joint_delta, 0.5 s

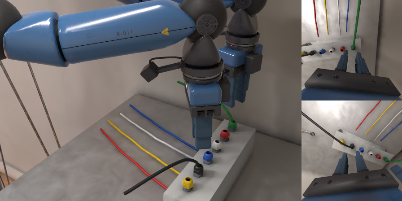R joints -20 21 78 0 -95 1, 551 -44 173, 7 2 -100, -32 95 0, 26. L joints -9 27 68 1 -94 -25, 594 133 167, 1 -2 -100, 56 83 -1, 26. Torso joints 845. Base. Camera 615 -565 549, -26 83 -50, 95 30 0

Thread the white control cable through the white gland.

R502345786473545559500 L524356748551472813500 B500500500
